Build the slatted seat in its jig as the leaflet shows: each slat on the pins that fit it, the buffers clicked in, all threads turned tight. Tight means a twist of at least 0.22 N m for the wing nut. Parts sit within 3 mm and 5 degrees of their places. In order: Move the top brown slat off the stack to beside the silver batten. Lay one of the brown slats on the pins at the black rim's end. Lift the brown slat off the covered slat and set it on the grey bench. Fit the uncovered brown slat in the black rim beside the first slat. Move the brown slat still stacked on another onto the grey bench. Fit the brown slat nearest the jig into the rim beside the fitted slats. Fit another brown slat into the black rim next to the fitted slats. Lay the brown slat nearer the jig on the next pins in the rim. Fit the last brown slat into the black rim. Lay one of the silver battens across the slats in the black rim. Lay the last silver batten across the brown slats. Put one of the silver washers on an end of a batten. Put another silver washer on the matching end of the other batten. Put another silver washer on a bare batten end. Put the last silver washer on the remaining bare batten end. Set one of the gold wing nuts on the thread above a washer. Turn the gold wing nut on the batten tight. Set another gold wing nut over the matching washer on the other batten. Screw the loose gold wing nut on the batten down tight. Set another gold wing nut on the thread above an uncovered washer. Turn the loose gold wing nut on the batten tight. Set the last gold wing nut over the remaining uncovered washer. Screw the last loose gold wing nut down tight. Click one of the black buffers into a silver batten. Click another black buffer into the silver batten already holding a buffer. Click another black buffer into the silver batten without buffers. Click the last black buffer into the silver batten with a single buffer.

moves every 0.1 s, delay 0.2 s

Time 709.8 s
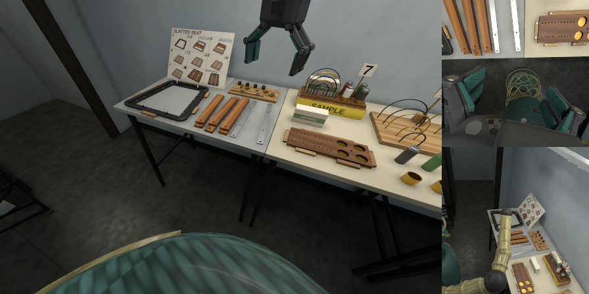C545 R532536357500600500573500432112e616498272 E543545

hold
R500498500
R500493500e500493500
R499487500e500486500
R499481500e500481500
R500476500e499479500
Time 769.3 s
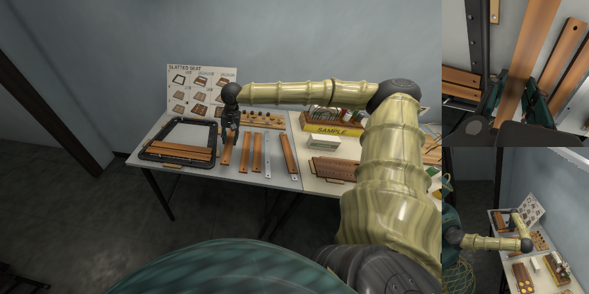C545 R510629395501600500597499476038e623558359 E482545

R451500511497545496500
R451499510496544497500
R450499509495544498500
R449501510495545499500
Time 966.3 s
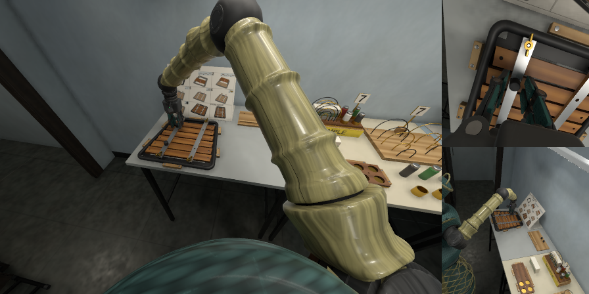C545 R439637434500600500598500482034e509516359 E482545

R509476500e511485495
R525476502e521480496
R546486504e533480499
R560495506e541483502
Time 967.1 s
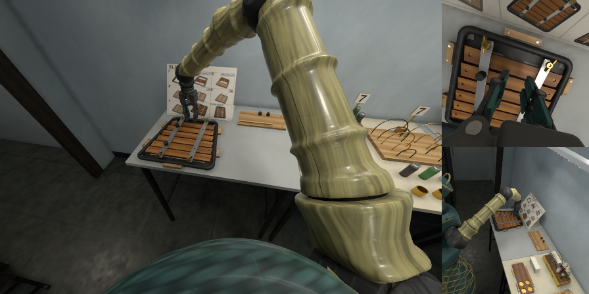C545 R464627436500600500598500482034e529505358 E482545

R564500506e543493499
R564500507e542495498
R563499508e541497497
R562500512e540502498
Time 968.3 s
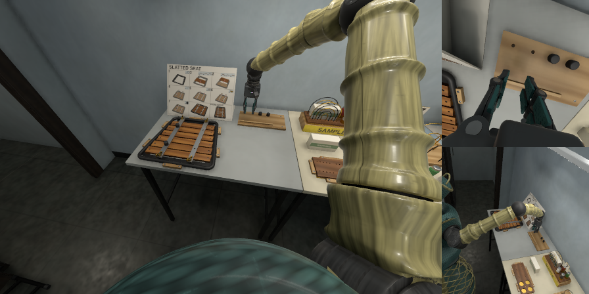C545 R545627457500600500598500482034e580509359 E482545

R526512516e507518508
R515508509e504512505
R505503503e501505503
Re499499500
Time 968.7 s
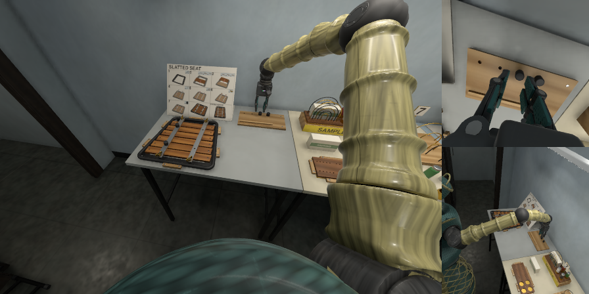C545 R562631467500600500598500482034e586518363 E482545

hold
hold
hold
hold
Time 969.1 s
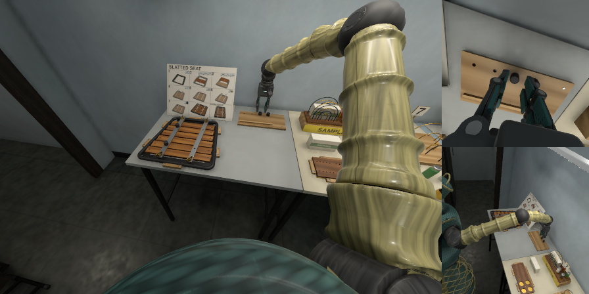C545 R563632468500600500598500482034e587520363 E482545

R498499500
hold
hold
hold
R500510499
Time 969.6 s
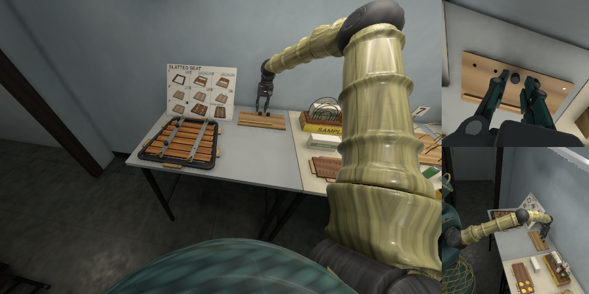C545 R563632468500600500598500482034e586519363 E482545

R499519499
R499519500
R500513500
R500505499
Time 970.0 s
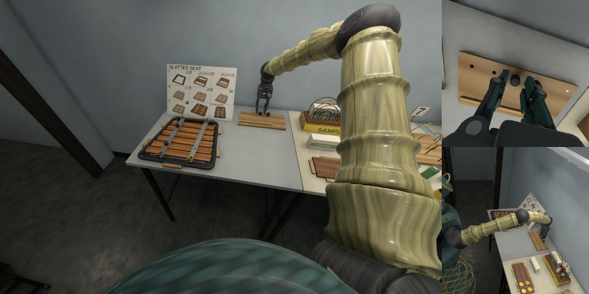C545 R563636468500600500598500482034e586521365 E482545

hold
hold
R499499500500500500466
hold
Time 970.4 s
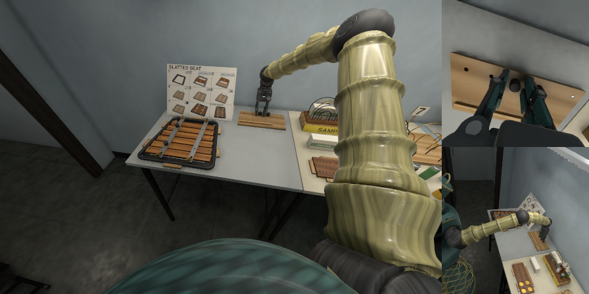C545 R563640468500600500598500482034e586523365 E482545

hold
R500500499
R500500499
hold
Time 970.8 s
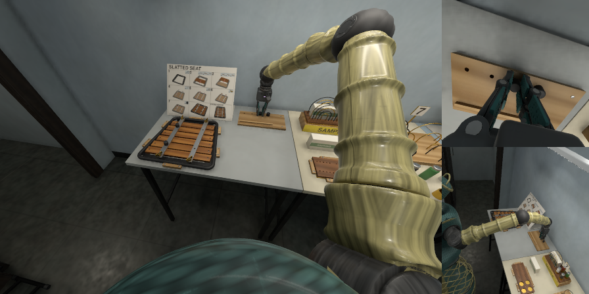C545 R563640468500600500598500482018e586523365 E482545

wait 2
R500495500
R500488500
R499477499e503490494
R496469498e503485491
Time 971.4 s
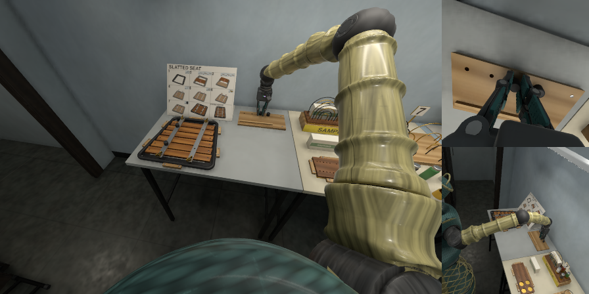C545 R563638468500600500598500482018e586523365 E482545

R485466491e498477488
R471467483e491471487
R457479474e484471488
R447492467e479475490
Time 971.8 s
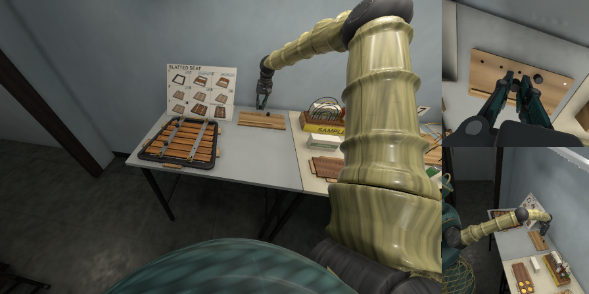C545 R558626465500600501598500482018e586516361 E482545

R443500465e476478491
R443500466e474480492
R442499468e471482494
R441499470e468485495
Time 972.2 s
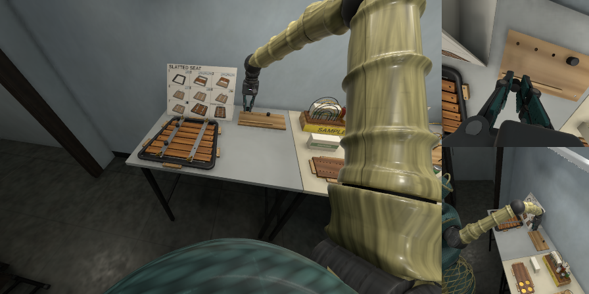C545 R539622453501600501598500482018e577504357 E482545

R439500472e465488496
R438500475e463491497
R438499477e462493497
R439501478500500500500e461496498
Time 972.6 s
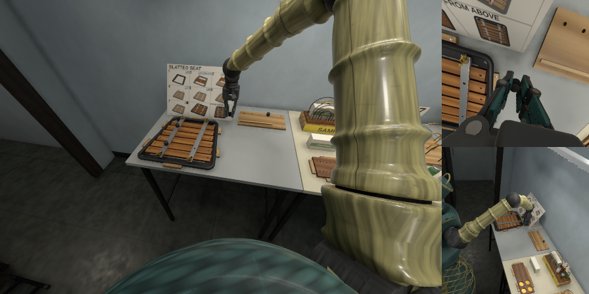C545 R510622439501600500598500482018e563497354 E482545

R443505481e463500499
R450510484e466504501
R463513487
R475511491
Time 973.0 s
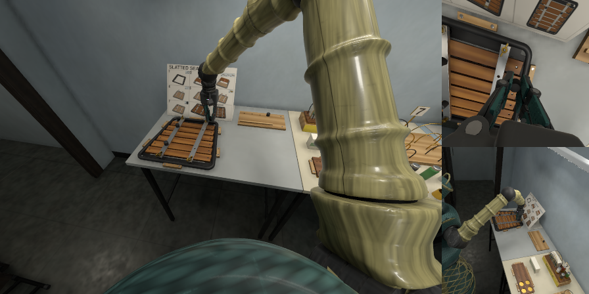C545 R484624430501600500598499482018e546495353 E482545

R488506496
hold
R500500500
hold
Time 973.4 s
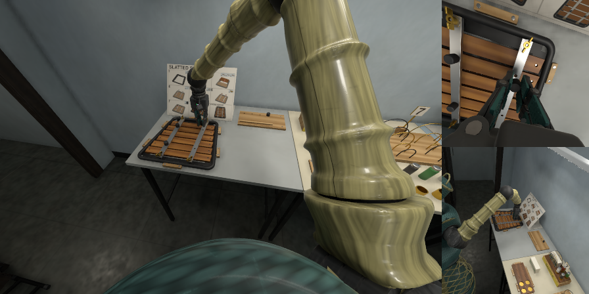C545 R475628427501600500598499482018e536497354 E482545

R500501499
R500510499
R500518500
R500518501
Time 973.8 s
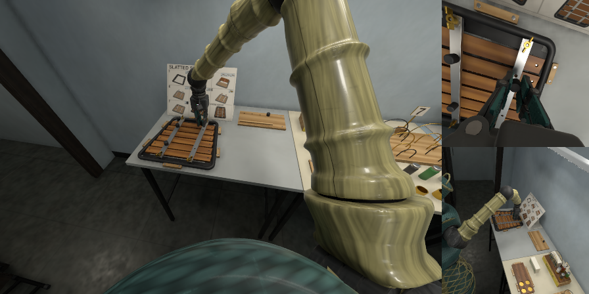C545 R475629427500600500598500482018e537497354 E482545

R500512501
R500508499
R500506499
R500506500
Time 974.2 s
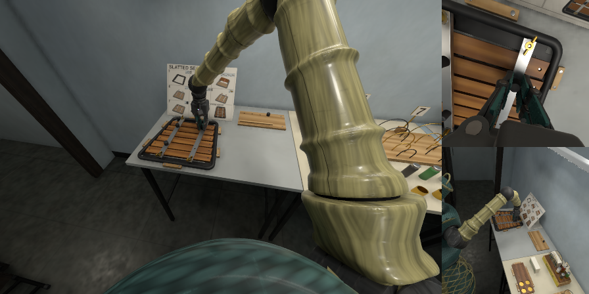C545 R475636427500600500598500482018e535500356 E482545

R500508500
R500506500
R500508500
R500511500
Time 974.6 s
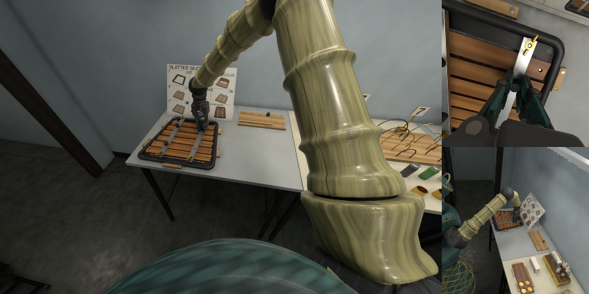C545 R475637427500600500598500482018e534502357 E482545

R500513500
R500514500
hold
hold
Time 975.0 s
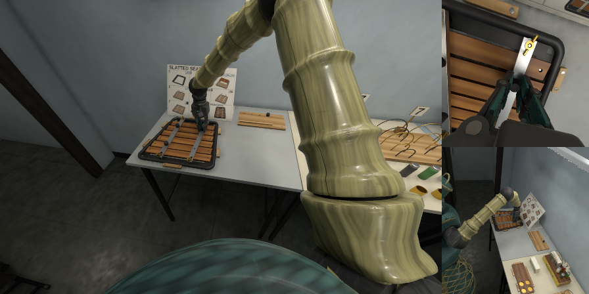C545 R475637428500600501598500482018e534502358 E482545

R499509500e502505503
R499505500
R500501500
R499499500
R499498500
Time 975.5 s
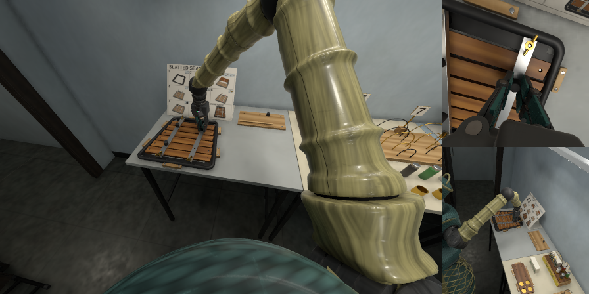C545 R475637427500600500598500482018e535502357 E482545

R499497500
hold
hold
R500499499
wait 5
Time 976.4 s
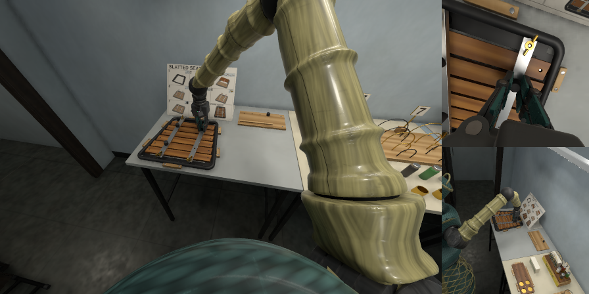C545 R475637427500600500598500482018e535501357 E482545

R500499500500500500500
hold
R500499500500500500516
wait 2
R500500499
R500499499
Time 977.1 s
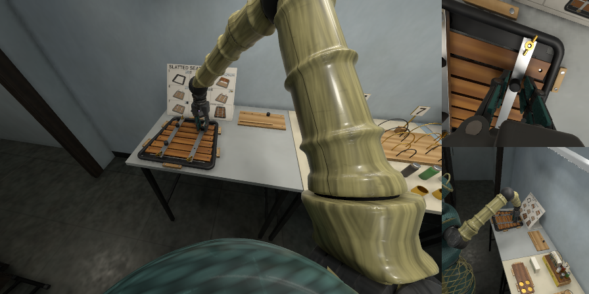C545 R475637427500600500598500482034e535501357 E482545

R499493500
R501486501
R508478502
R519475505
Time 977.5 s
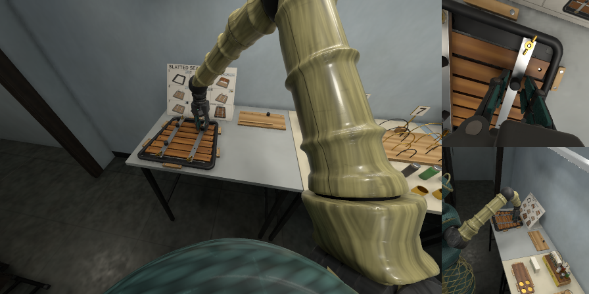C545 R475635427500600501598500482034e535501356 E482545

R538482513
R555493518e540500503
R562499521e545504505
R563500521e543505504
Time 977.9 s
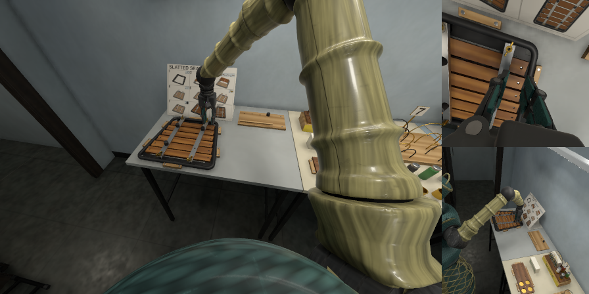C545 R488626431500600501598500482034e543496354 E482545

R561499521e540507503
R561499522e538509502
R562500523e536511503
R562501525e535512503
